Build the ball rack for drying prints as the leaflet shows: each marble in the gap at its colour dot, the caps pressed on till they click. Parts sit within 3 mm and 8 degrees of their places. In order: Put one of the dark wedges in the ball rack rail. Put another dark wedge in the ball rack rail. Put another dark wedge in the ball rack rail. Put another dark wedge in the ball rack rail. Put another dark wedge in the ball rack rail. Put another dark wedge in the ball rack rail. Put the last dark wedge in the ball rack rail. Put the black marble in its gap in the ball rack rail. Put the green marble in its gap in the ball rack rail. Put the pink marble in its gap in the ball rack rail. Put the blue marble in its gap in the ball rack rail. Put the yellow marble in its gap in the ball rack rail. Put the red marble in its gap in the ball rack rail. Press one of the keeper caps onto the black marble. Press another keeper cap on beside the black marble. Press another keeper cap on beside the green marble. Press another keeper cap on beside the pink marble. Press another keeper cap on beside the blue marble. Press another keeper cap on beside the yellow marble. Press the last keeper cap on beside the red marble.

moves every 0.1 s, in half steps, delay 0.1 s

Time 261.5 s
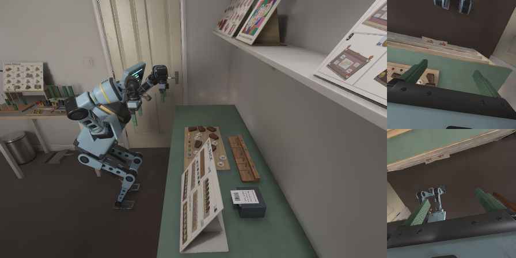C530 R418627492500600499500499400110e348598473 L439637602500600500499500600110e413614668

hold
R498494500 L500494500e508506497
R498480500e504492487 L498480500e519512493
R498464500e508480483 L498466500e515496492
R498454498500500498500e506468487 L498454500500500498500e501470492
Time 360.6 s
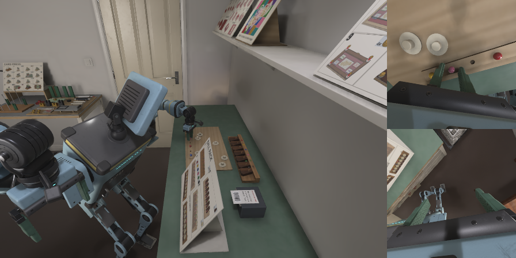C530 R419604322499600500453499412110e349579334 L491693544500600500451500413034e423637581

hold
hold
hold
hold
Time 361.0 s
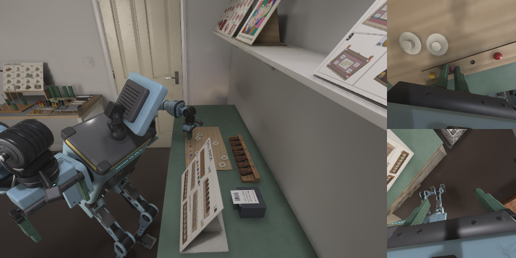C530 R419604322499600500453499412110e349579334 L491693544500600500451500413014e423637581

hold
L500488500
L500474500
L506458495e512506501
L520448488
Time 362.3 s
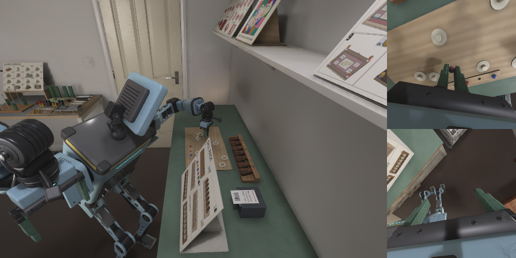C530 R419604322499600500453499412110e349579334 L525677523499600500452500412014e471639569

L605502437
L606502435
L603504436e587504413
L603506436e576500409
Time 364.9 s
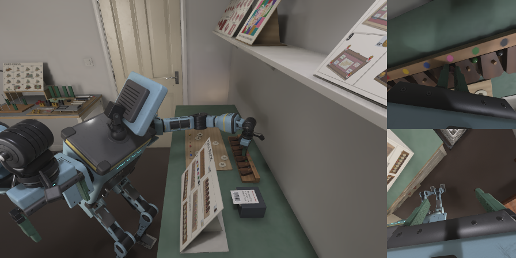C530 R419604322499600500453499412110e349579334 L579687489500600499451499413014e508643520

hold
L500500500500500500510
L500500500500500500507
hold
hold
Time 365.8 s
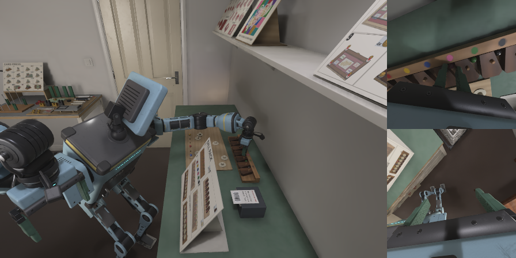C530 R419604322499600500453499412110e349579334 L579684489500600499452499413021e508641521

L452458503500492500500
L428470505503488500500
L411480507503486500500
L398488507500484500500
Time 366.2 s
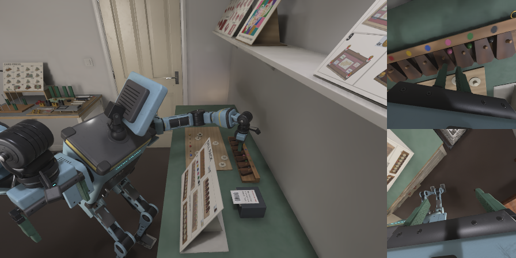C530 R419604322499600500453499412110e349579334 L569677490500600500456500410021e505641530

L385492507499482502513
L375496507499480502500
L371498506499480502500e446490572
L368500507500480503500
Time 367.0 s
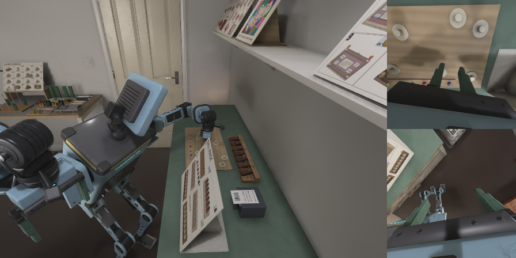C530 R419604322499600500453499412110e349580334 L513677493498600500485500401034e481641562

L405544505503486525500
L430538502501490521500
L456526501501494516500
L477514500
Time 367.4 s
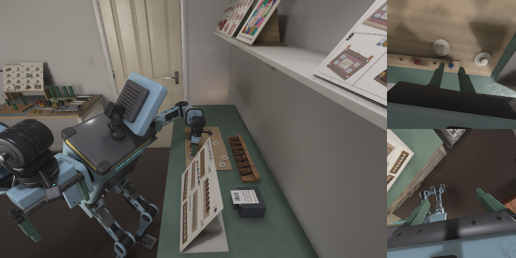C530 R419604322499600500453499412110e349580334 L496684494484599501493500400034e477641565

L493504499500498503500
L500500500
hold
hold
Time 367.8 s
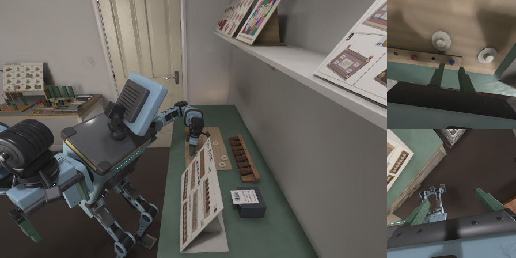C530 R419604322499600500453499412110e349580334 L493686494481598501495500400034e477641566

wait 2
L502506501
L502514501
L502522501498500499500
L500528500
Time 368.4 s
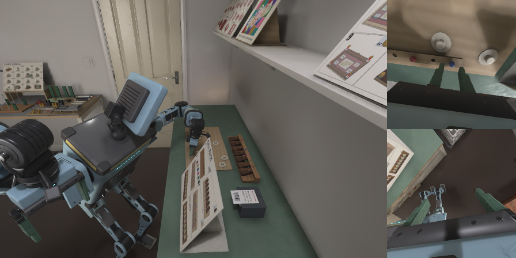C530 R419604322499600500453499412110e349580334 L493688494481598501495500400034e476641566

L500526500
L500518500
L500508500
hold
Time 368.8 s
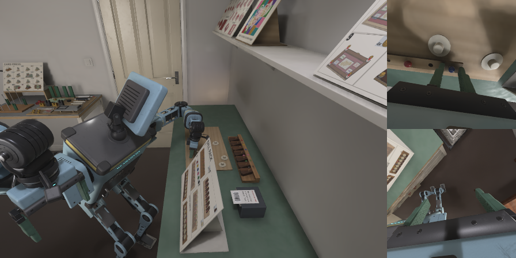C530 R419604322499600500453499412110e349580334 L493693494481598501495500400034e476642566

hold
L500500500500502500466
hold
hold
hold
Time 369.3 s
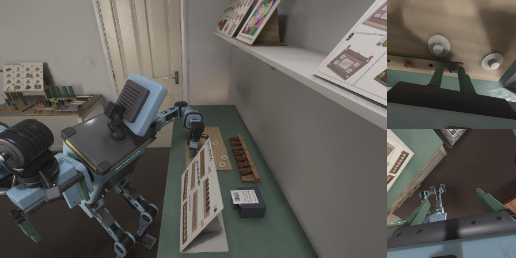C530 R419604322499600500453499412110e349580334 L493693494481598501494500400034e476642566

hold
hold
hold
hold
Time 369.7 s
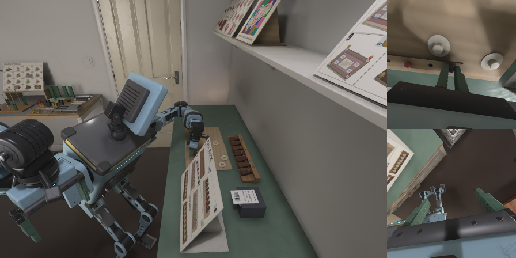C530 R419604322499600500453499412110e349580334 L493693494481598501494500400014e476642566

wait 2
L500488500
L502472501
L514456501501500496500
L532446502499504492500
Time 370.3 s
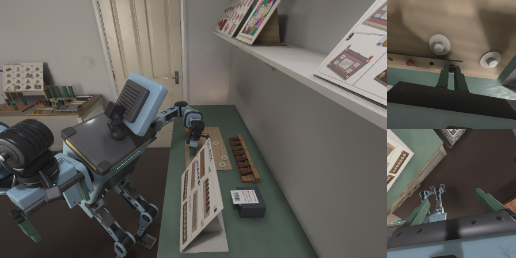C530 R419604322499600500453499412110e349580334 L494689494482598501494500400014e476641566

L566450506499510482500
L600460512498514476500
L621474513499516479500
L630484515498520486500e535498474
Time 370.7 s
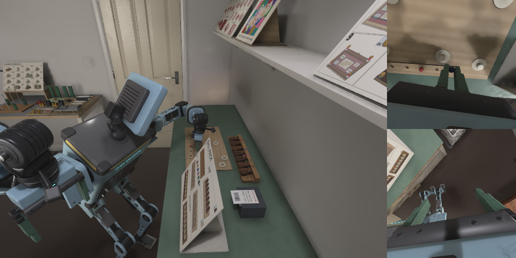C530 R419604322499600500453499412110e349579334 L510679496495600500486499401014e480641563

L630494515499520494500
L630498515500520497500
L630504515501520498500
L630504515501520498500
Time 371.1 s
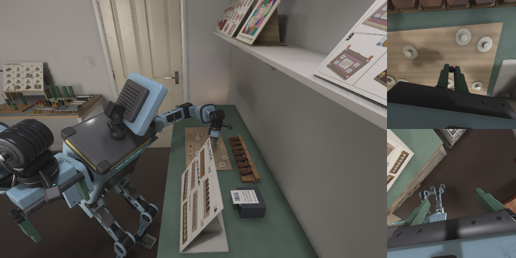C530 R419604322499600500453499412110e349579334 L539677499499600499472499404014e490642553

L626508514501520498500
L620514512501518498500
L607522512501516498500
L593524511501514498500
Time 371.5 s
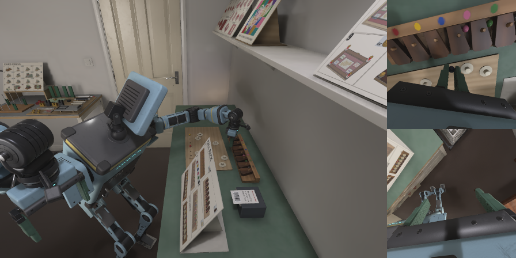C530 R419604322499600500453499412110e349579334 L562678501499600500460499408014e499643542

L568520507501512498500
L542514505501508498500
L522508504
hold
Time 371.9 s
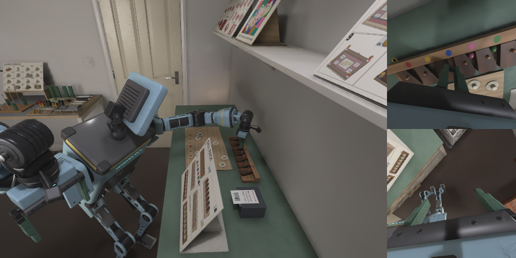C530 R419604322499600500453499412110e349579334 L578682503499600500452500412014e506642528

hold
hold
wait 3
L501510498
L501518498
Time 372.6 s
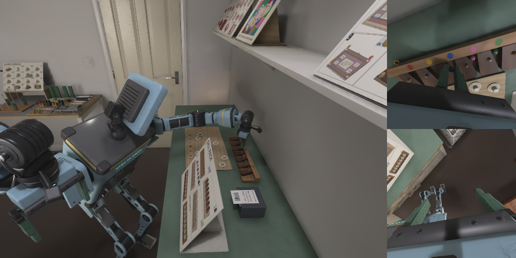C530 R419604322499600500453499412110e349579334 L579682503500600500452500412014e506642527

L501520498
L500518500
L500512500
L500504500498502499500
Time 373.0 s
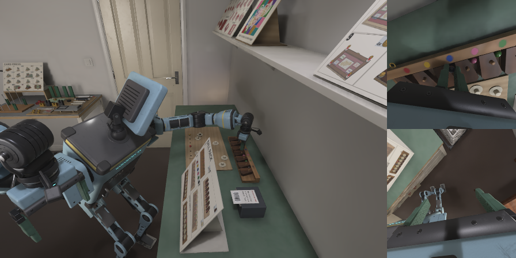C530 R419604322499600500453499412110e349579334 L579687503500600500452500412014e506644527

hold
L500500500500500500500
hold
hold
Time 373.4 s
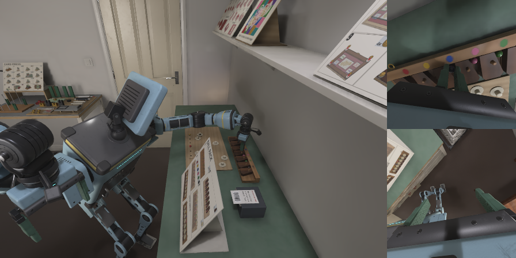C530 R419604322499600500453499412110e349579334 L579687503500600500452500412014e506644528

L500500500500500500510
L500500500500500500507
hold
hold
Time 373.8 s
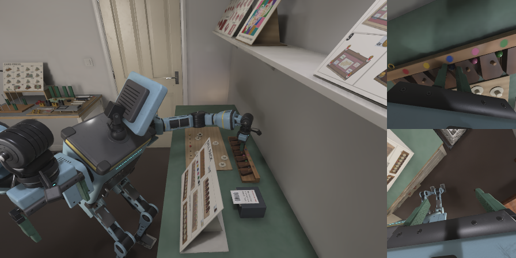C530 R419604322499600500453499412110e349579334 L579687503500600500452500412021e506644528

L498494499
L498482499
L495468504
L485456509
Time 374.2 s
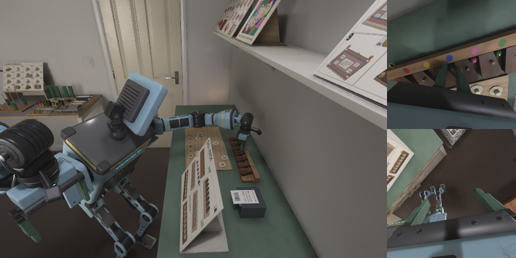C530 R419604322499600500453499412110e349579334 L579685503500600500452500412021e506643528

L466458521
L439468539e460490581
L417480555
L402486561
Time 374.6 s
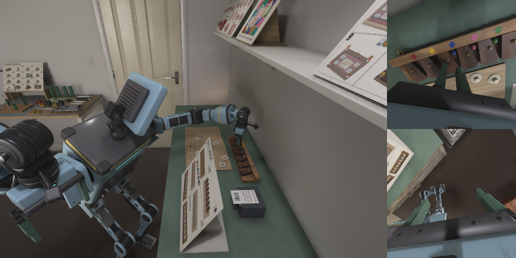C530 R419604322499600500453499412110e349579334 L571677508500600500452500412021e501641538

L395492563500500500513
L394496565
L394498565
L394498565
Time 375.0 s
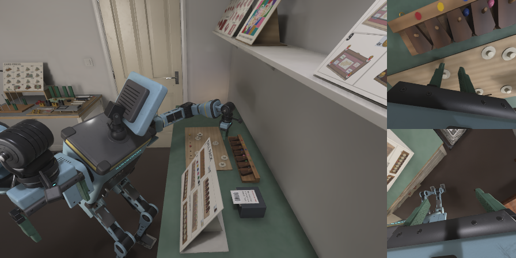C530 R419604322499600500453499412110e349579334 L549675521501600500452501412034e484641559

L394500565500500503500
L394500565e389488558
L393502563e384494549
L393504563e378494540
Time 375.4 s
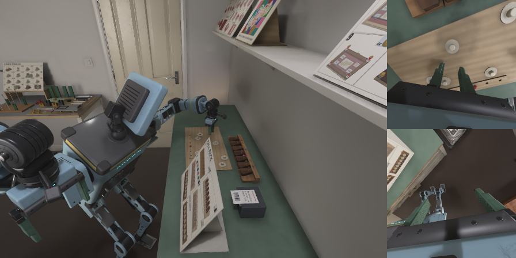C530 R419604322499600500453499412110e349579334 L526675535500600500452501412034e461638574

L397514561e380496528
L403526559e380496518
L414534552e390500508
L428540543e405504502
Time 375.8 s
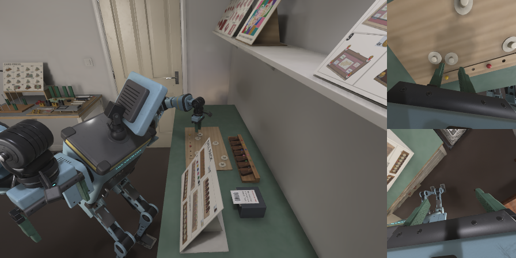C530 R419604322499600500453499412110e349579334 L502679550500600500452500412034e429637581

L447536532e431506497
L466524521502500501500
L481512511
L494506505
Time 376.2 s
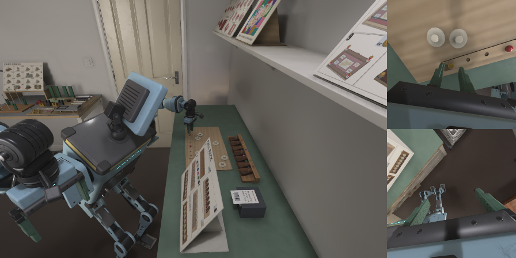C530 R419604322499600500453499412110e349579334 L491686556500600500452500412034e418638580

L499502502
hold
hold
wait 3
L500506500
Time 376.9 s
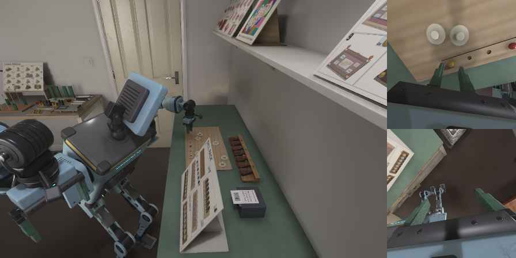C530 R419604322499600500453499412110e349579334 L491686556500600500452500412034e418638580

L499514502
L499524502
L502530501
L500526500
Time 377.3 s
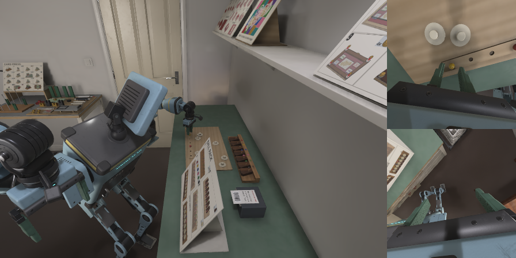C530 R419604322499600500453499412110e349579334 L491691556499600500452500412034e417638580

L500518500
L500510500
hold
L500500500
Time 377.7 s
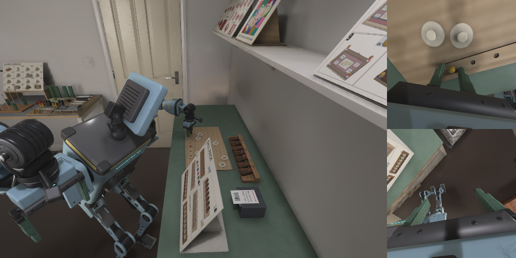C530 R419604322499600500453499412110e349579334 L491694556500600500452500412034e417638580

L500500500498500499466
hold
hold
hold
hold
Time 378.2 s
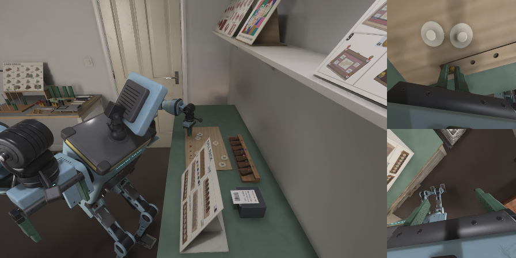C530 R419604322499600500453499412110e349579334 L491694556500600500452500412014e417638580

hold
L500488500e503506500
L501472498e502506501
L511454496e513498503
L526446490e532492505
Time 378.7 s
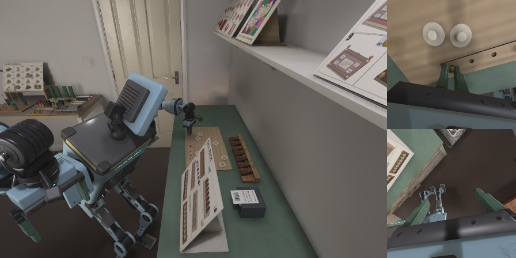C530 R419604322499600500453499412110e349579334 L491691556500600500452500412014e417639580

L554450476502500501500e573492504
L582462463e603496501
L604474454e622498493
L613482449e628498483
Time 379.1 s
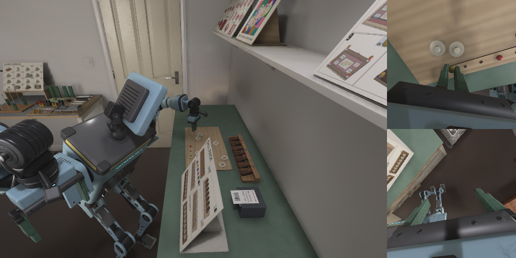C530 R419604322499600500453499412110e349579334 L505679550500600500452500412014e439637580

L616492448e630502469
L617498447e625510460
L617502447
L619502448500500497500
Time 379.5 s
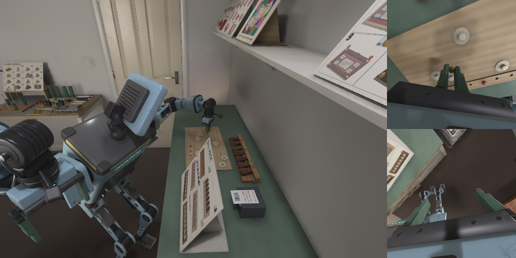C530 R419604322499600500453499412110e349579334 L530677539499600500452500412014e466639572

L618504450
L618504450
L612508450e595506414
L608514452e587496408
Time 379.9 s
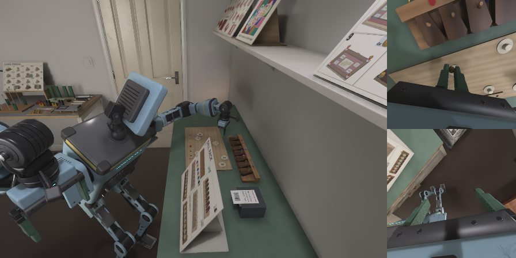C530 R419604322499600500453499412110e349579334 L556678527499600500452499412014e489641554

L597518459501500498500e572498407
L583522465
L558518477
L534510489
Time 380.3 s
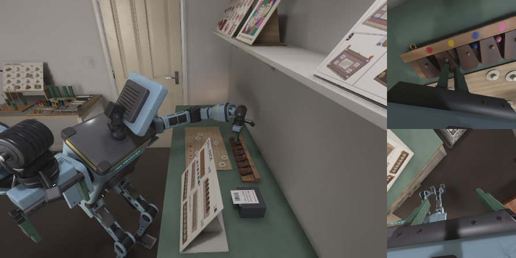C530 R419604322499600500453499412110e349579334 L575682518499600500452500412014e503641536

L515504497
hold
hold
hold
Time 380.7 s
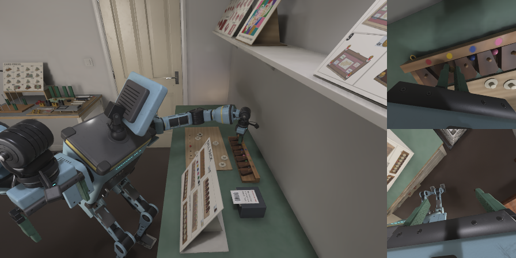C530 R419604322499600500453499412110e349579334 L578683517500600501452501412014e504641533

L502500501
hold
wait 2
L500508500497502500500
L500516500
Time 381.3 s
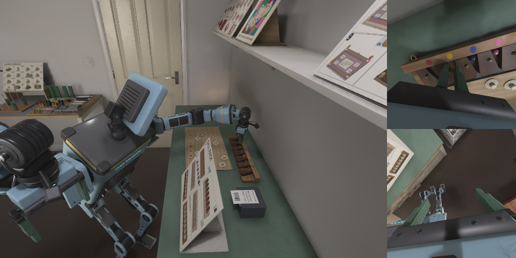C530 R419604322499600500453499412110e349579334 L578683517500600501452501412014e504641533

L500520503
L500518500
L500510500
hold
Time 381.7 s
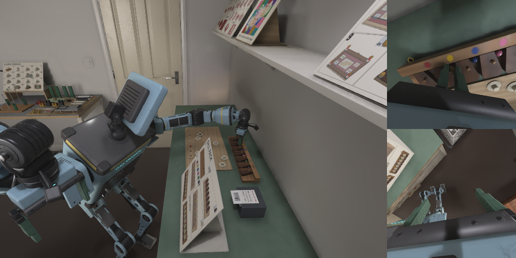C530 R419604322499600500453499412110e349579334 L579686517500600500451500413014e503643534

hold
hold
L500500500500500500510
L500500500500500500507
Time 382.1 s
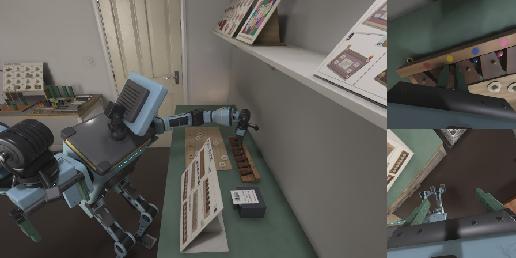C530 R419604322499600500453499412110e349579334 L579687517500600500451500413023e503643534

hold
hold
L500494500
L500480500
